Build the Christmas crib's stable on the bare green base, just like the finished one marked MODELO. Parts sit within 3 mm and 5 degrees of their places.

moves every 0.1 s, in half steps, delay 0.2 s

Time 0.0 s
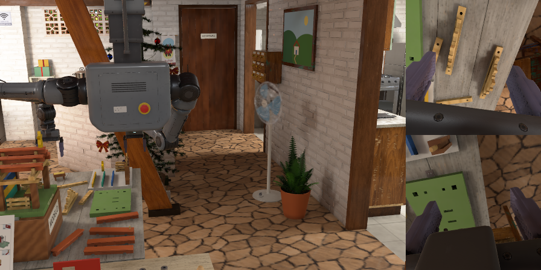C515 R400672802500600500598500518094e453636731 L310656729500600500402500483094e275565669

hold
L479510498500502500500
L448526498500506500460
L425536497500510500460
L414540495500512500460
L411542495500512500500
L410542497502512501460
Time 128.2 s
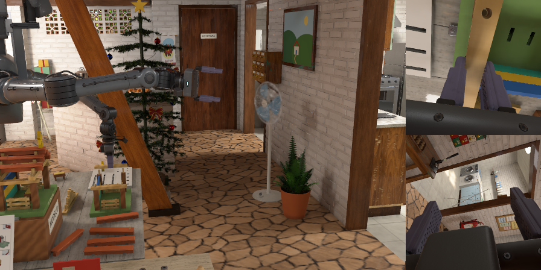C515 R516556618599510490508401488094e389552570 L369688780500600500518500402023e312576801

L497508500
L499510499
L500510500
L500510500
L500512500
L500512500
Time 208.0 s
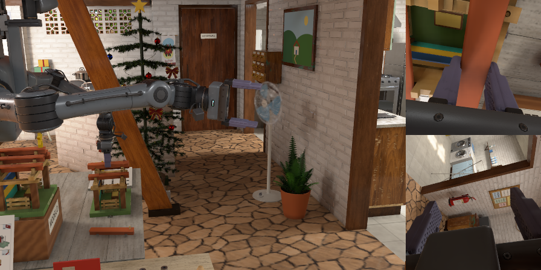C515 R538556514597510477507401487094e405552484 L377671739500600500517500401033e315564744

L498506509
hold
hold
hold
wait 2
L500502500
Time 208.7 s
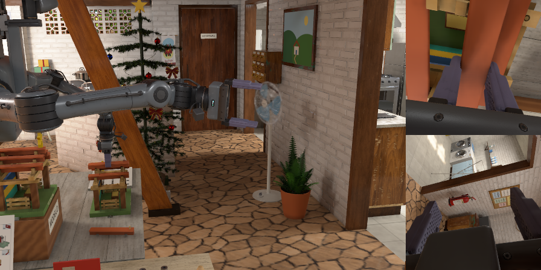C515 R538556514597510477507401487094e405552484 L376673744500600500518500402033e314564744

L501506498
L503508500
L502510501
L500510500
L500510500
L500510500
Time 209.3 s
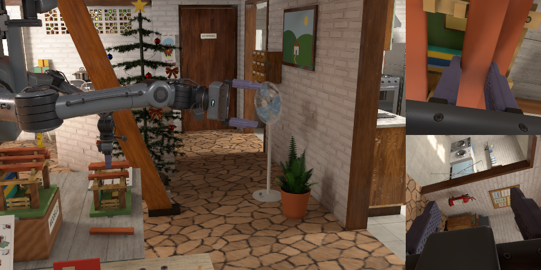C515 R538556514597510477507401487094e405552484 L376676744500600500518500402033e315565744

L500510500
L498512499
L498514499
L498512499
L500508500
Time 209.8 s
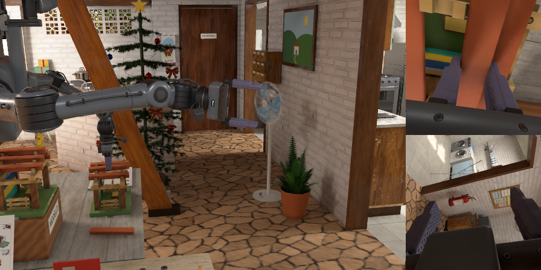C515 R538556514597510477507401487094e405552484 L376678744501600500518500402033e315566744

hold
hold
L500502500
L500498500
L500494500
hold
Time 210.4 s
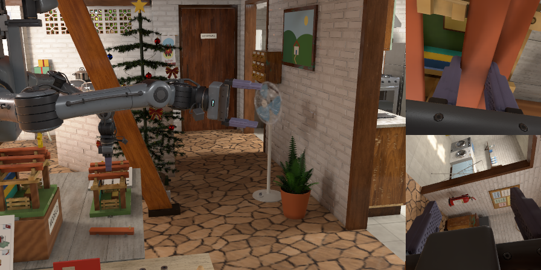C515 R538556514597510477507401487094e405552484 L376679744499600500518500402033e317566744

hold
hold
L498500499
L498504499
L500506500
L500506500
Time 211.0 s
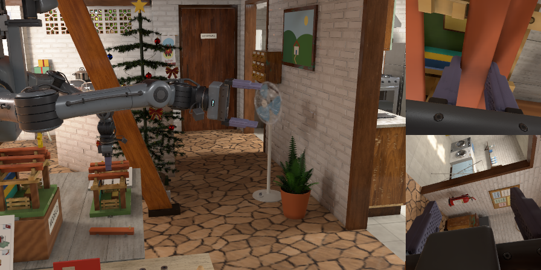C515 R538556514597510477507401487094e405552484 L376678744500600500518500402033e316566744

L500506500
L500506500
hold
hold
L500500500500500500500
hold
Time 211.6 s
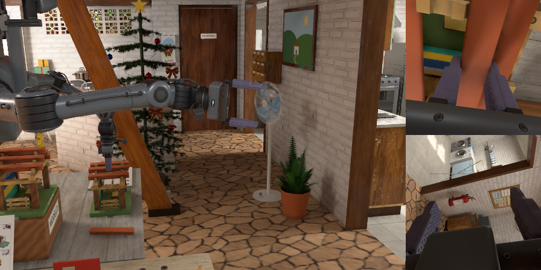C515 R538556514597510477507401487094e405552484 L376679744499600499518500402033e317566744

hold
hold
L500500500500500500513
hold
hold
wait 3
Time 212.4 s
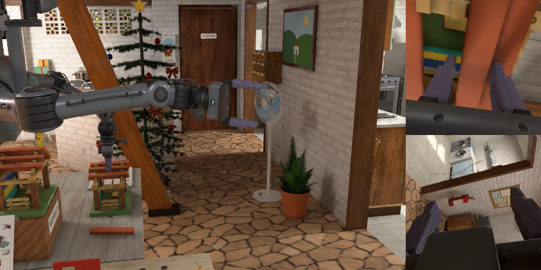C515 R538556514597510477507401487094e405552484 L376679744498600499518500402046e317566744

L500492500
L500460500501500498500
L504434493
L508452462500504500500
L517488430500506500503
L522522411500506500500
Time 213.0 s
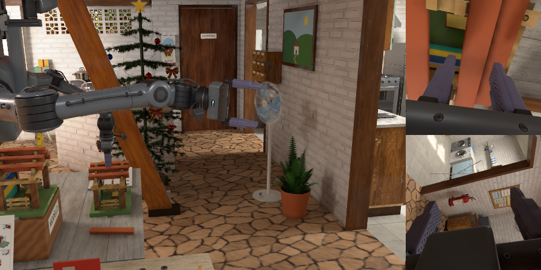C515 R538556514597510477507401487094e405552484 L376671743500600500518500402046e313564744

L522544409500506500500
L522554409500506500500
L522554409500506500500e567528483
L522554409498506499500e568530479
L523552410498506499500
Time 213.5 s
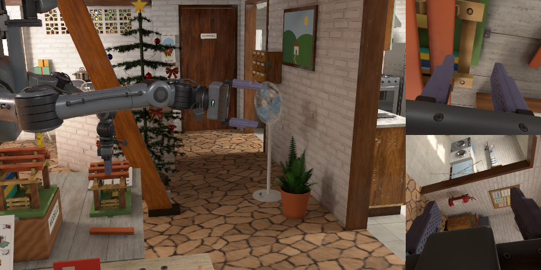C515 R538556514597510477507401487094e405552484 L382677721500600501512501401049e324568742

L519552409500506500500
L520552407500506500500
L522552409500506500500
L523552410500508500500
L522552409500508500500
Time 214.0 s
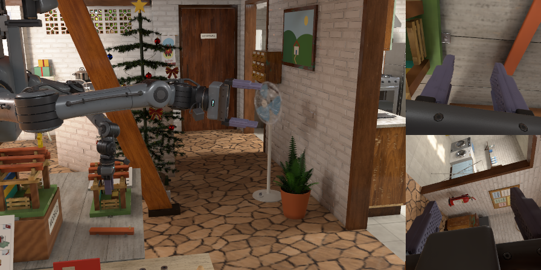C515 R538556514597510477507401487094e405552484 L388692695500600500506500400049e343579734

L521554416500506500500
L517564436498504499500e542542444
L509562461498504499500
L503538484
hold
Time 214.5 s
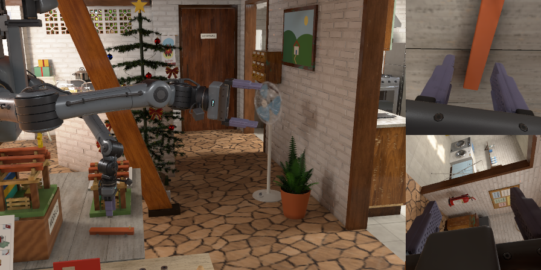C515 R538556514597509477507401487094e405552484 L394708672499600500500500400049e358592718

hold
L500498500
hold
L500500500
L500524500
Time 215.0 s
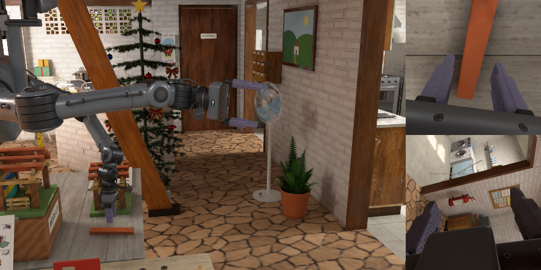C515 R538556514597510477507401487094e405551484 L394713670500600500499500400049e359595715

L498560499500502500500
L497572497
L498558499
L502534501
hold
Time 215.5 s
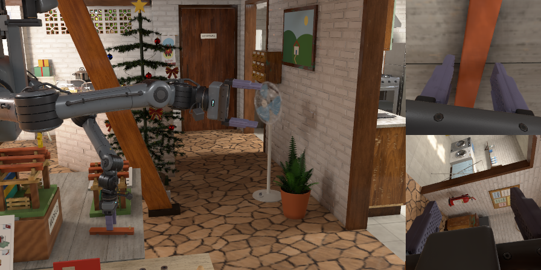C515 R538556514597510477507401487094e405552484 L394723669499600500498500400049e360601711

hold
L500500500501500498460
L500500500500500500460
L500500500500500500460
hold
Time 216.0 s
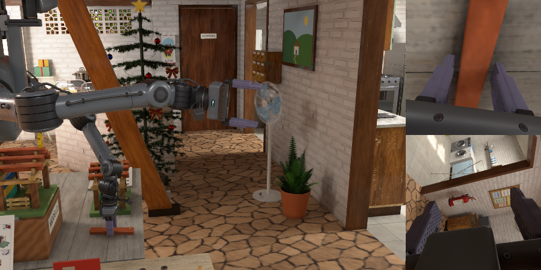C515 R538556514597510477507401487094e405551484 L394727669500600500498500400049e360603708

L500500500500500500466
hold
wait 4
L499472502
L497442503
L500418513500498500500
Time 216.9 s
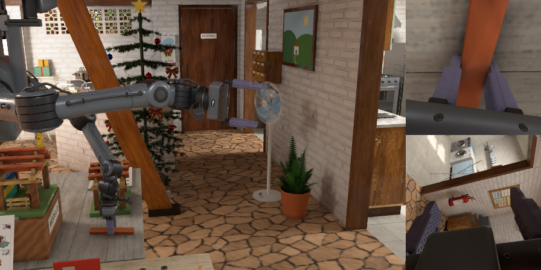C515 R538556514597510477507401487094e405551484 L394727669500600500498500400033e360603708

L496406517499496502500
L494402529500496503500
L492404540502494501500
L487412552500494500500e466440553
L484420562500494500500
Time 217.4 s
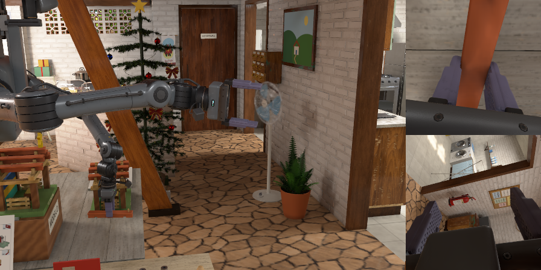C515 R538556514597510477507401487094e405551484 L393705673500600500500500400033e356591721

L482428574499494502500
L481440581499496502500
L479450590502496501500
L478458594502494501500
L479464597500494500500
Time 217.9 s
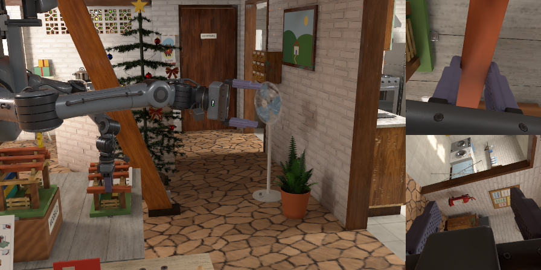C515 R538556514597510477507401487094e405552484 L389683692500600500506500400033e342576735

L479468597500494500500
L479468597500494500500
L477468598500494500500
L477470598500494500500
L477470598500496500500
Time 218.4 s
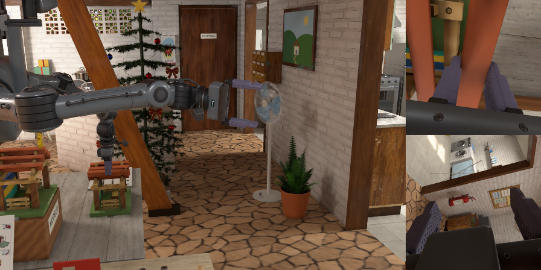C515 R538556514597510477507401487094e405552484 L382673719500600500511500401033e323567743

L477470596502496501500
L480472593502494501500
L484494575500494500500e486492501
L486516554e502496501
L492516528
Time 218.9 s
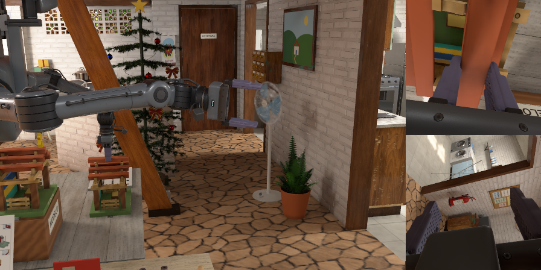C515 R538556514597510477507401487094e405552484 L376665746500600500516500401033e311563744

hold
L500500500
hold
hold
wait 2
L500502500500498500500
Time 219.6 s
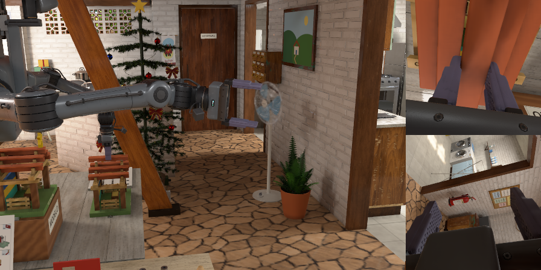C515 R538556514597510477507401487094e405551484 L374667753500600500518500402033e311562744

L503506500
L503510500
L500510500
L499510502
L500510500
L501510498
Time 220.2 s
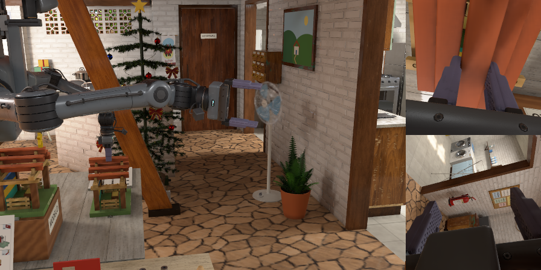C515 R538556514597510477507401487094e405551484 L375669753500600500518500402033e312563744

L500510500
L500512500
L500514500
L500512500
hold
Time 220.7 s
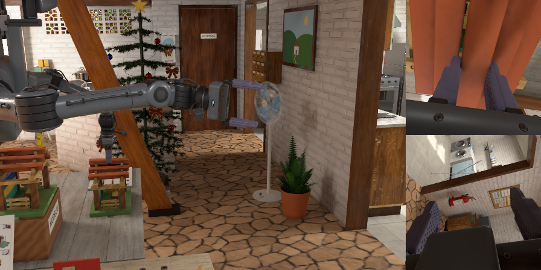C515 R538556514597510477507401487094e405551484 L375671753499600499519500402033e313564744

L497510500
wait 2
L498508499
L498502499
L497498500
L497494500501500496500
L500490500502500491500
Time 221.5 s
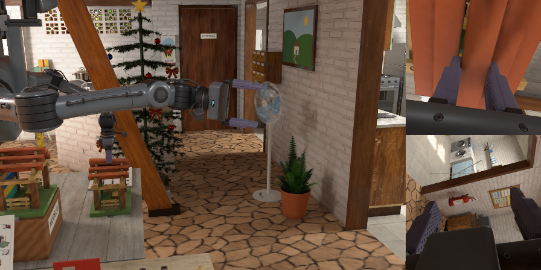C515 R538556514597510477507401487094e405552484 L375672753499600500519500402033e313564744

L502490501502502488500
L502496501502502491500
hold
L500504500
L500508500
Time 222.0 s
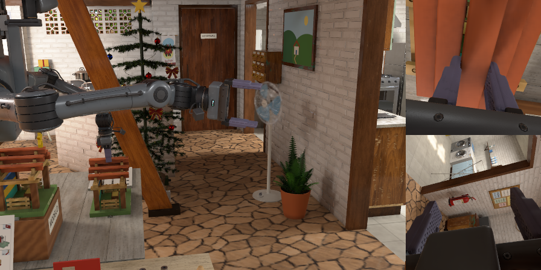C515 R538556514597510477507401487094e405551484 L375670753506600501518500402033e308563744

L500510500
L500512500
L500514500
L498514499
L498500499500500500500
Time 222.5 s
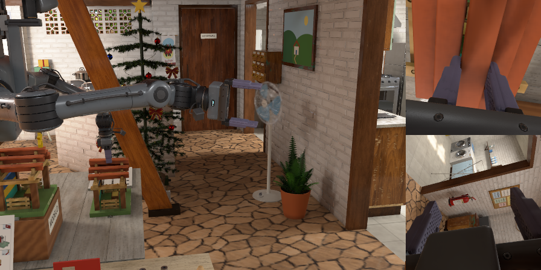C515 R538556514597510477507401487094e405551484 L375671753505600501518500402033e309563744

hold
hold
hold
hold
hold
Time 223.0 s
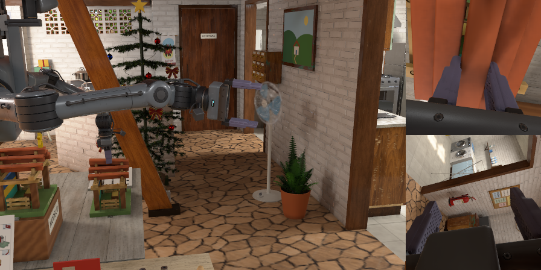C515 R538556514597510477507401487094e405552484 L375672753506600501518500402033e309563744

L499500502500500500500
L499498502
L497496500
L500492500501498496500
L500490500503498487500
L498492499502498488500
hold
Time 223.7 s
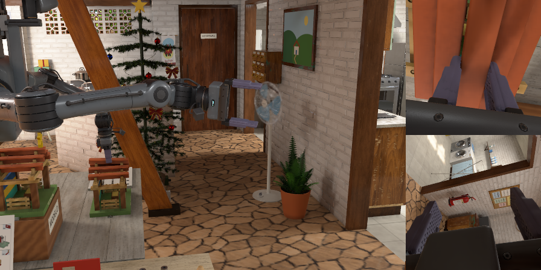C515 R538556514597510477507401487094e405551484 L375671753509600502519500402033e307563744

L502502501
L500508500
L498510499
L500510500
L498514499
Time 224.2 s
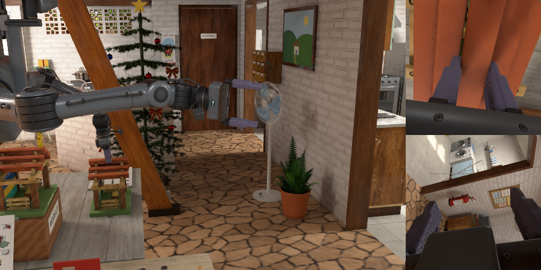C515 R538556514597510477507401487094e405551484 L375671753512599503519500402033e304562744

L500500497
L498500499
hold
hold
hold
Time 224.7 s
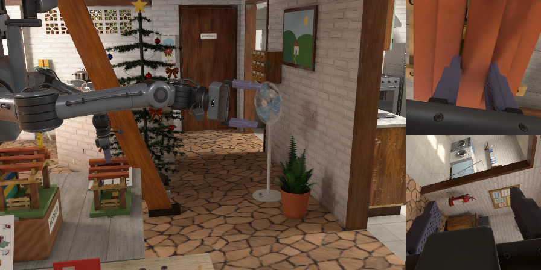C515 R538556514597510477507401487094e405552484 L375671753512599503519500402033e304563744

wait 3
L499496502501500498500
L499494502
L499496502500502500500
hold
hold
L500502500
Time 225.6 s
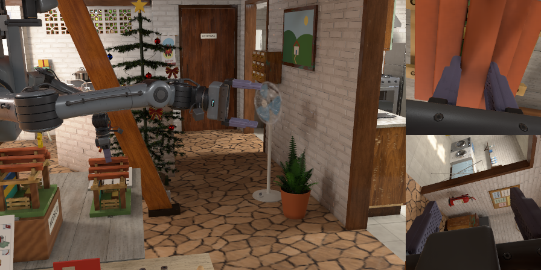C515 R538556514597510477507401487094e405551484 L375670753513599503519500402033e303562744

L500506500
L500510500
L500510500
L497512500
L497516500
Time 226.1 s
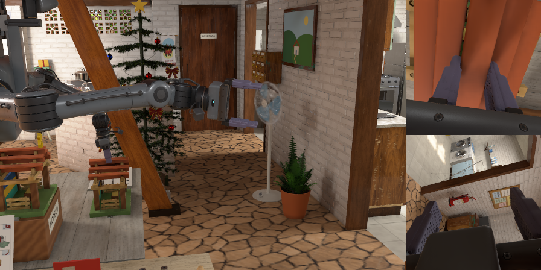C515 R538556514597510477507401487094e405551484 L375671754514599503518500402033e303563744

L498514499
L500500500500500500500
L498500499
hold
hold
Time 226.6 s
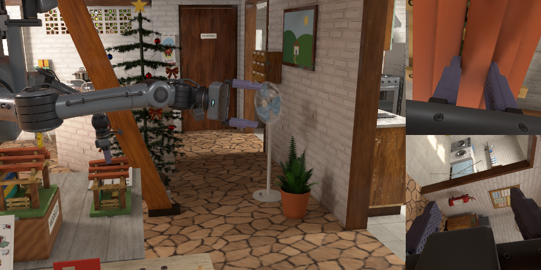C515 R538556514597510477507401487094e405552484 L375672753514599503518500402033e303563744

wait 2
L500500500499500502500
L500498500
L500496500500500503500
L500492500499502507500
L498490499497502513500
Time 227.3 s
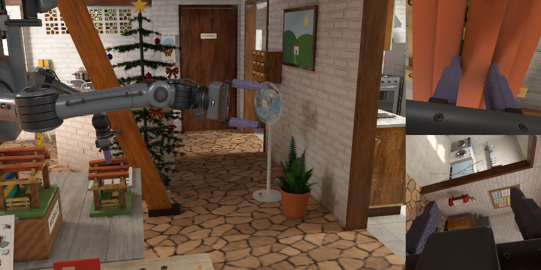C515 R538556514597510477507401487094e405551484 L375672753513599502518500402033e303563744

L500492497498502512500
hold
L500504500
L500508500
L500510500
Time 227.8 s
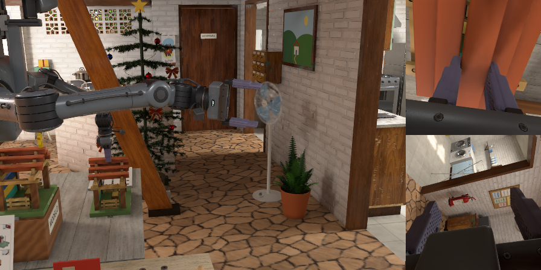C515 R538556514597510477507401487094e405551484 L375670753506600501517500401033e307563744

L500510500
L500510500
L498512499
hold
hold
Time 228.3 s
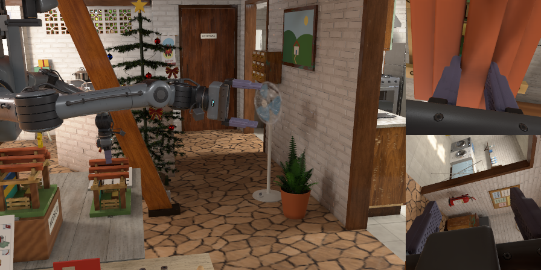C515 R538556514597510477507401487094e405551484 L375672753507600501517500401033e308564744

hold
L498502499
L498498499
L498496499
L500496500
L499498502
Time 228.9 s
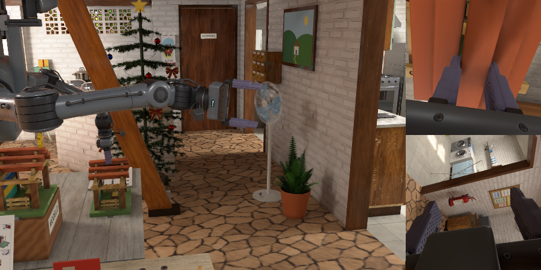C515 R538556514597510477507401487094e405552484 L375672753506600501517500401033e308564744

hold
hold
L497504500
L497508500
L500508500
L498508499
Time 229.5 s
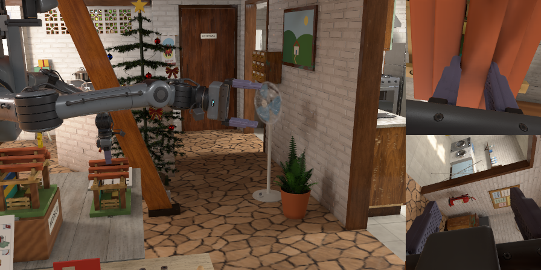C515 R538556514597510477507401487094e405551484 L374672753506600501517500401033e308564744

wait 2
L497506500
L497502500
L498496499
hold
L502496501500500500500
hold
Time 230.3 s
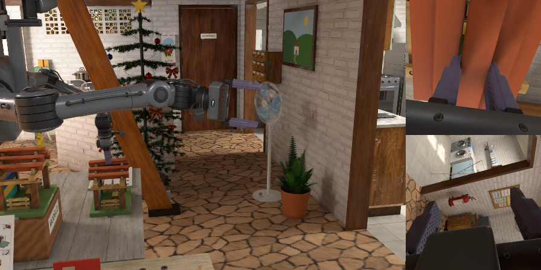C515 R538556514597510477507401487094e405552484 L374672753506600501517500401033e308564744

L500500500
L500502500
L500504500
L500506500
L499508502
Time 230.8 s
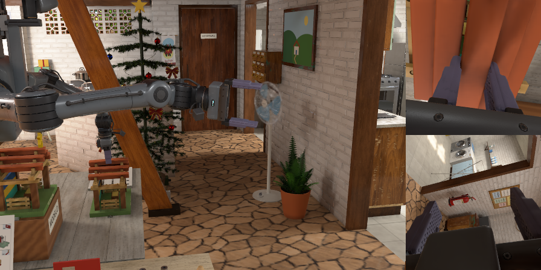C515 R538556514597510477507401487094e405551484 L375672753506600501517500401033e308564744

hold
L498506499
hold
hold
L500500500500500500500
hold
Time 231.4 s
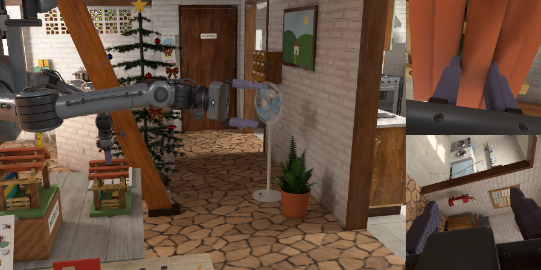C515 R538556514597510477507401487094e405551484 L375673753505600501517500402033e309564744

hold
hold
L498500499500500500513
hold
hold
L500500500
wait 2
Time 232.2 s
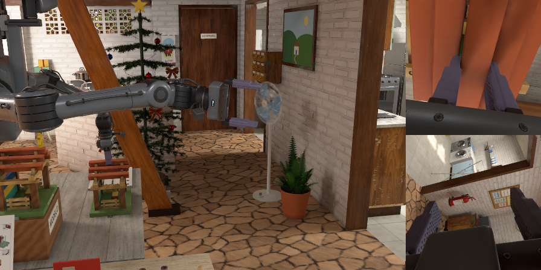C515 R538556514597510477507401487094e405551484 L374673753505600501517500402033e309564744

L500498500
L497474503501496498500
L493448505501490498500
L484440513500480500500
L473446519498472499482
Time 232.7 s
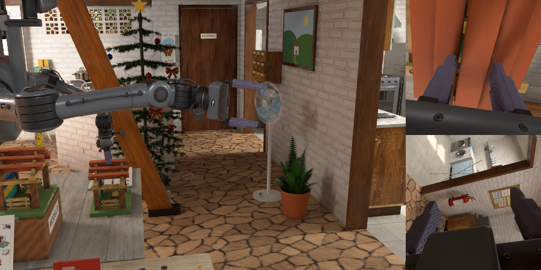C515 R538556514597510477507401487094e405551484 L374671753506600501518500402046e307563744

L460468526500468500500
L450492534500466500500
L448514537500466500500
L449526536500466500500
L452532533500466500500
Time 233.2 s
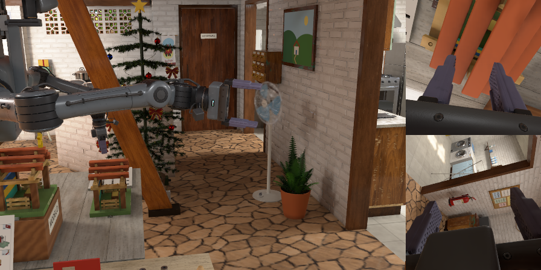C515 R538556514597510477507401487094e405551484 L365660760506600503544500410042e296560744

L450536534500466500500
L453536534500466500500
L452536533500466500500
L452536533500466500500
L452536533500468500500
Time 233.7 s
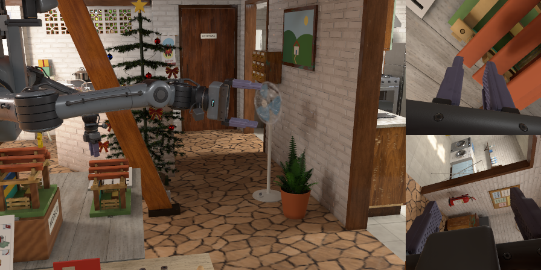C515 R538556514597510477507401487094e405551484 L352669769504600504571500429028e291560743

L452536533500468500500
L455536532503466500500
L455536532503466500500
L452536533500466500500
L452534533500466500500
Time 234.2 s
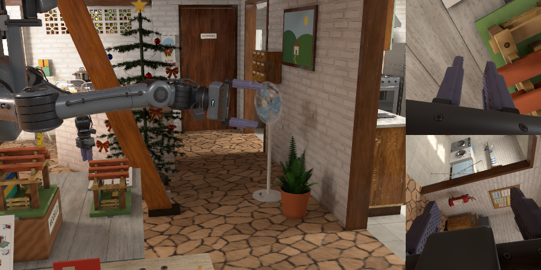C515 R538556514597510477507401487094e405551484 L338679779503600506590500456028e290561742

L455534532500466500500
L453536531500468500500
L457532529500470500500
L475518518500482500500
L492506506
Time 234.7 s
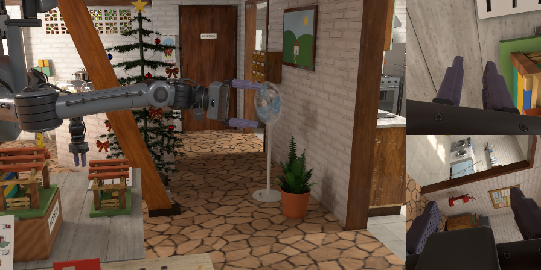C515 R538556514597510477507401487094e405551484 L325689788501600506599500487028e293564743

hold
hold
hold
B504503501
B510507504
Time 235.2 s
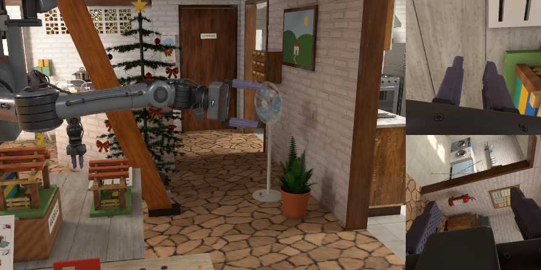C515 R538556514597510477507401487094e405551484 L321692790500600506600500495028e294565743

B518513507
B526519510
B532525513
B538529515
B543532517
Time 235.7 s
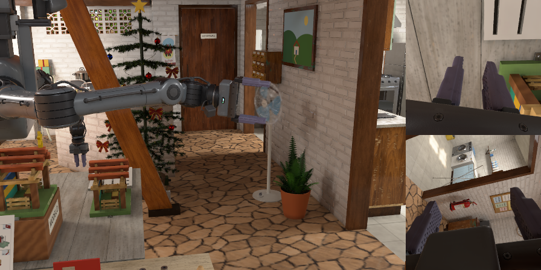C515 R547556529597510479507401488094e413551493 L324692799500600506600500498028e297565750

B547535518
B550538520
B552540521
B553540521
B552540520
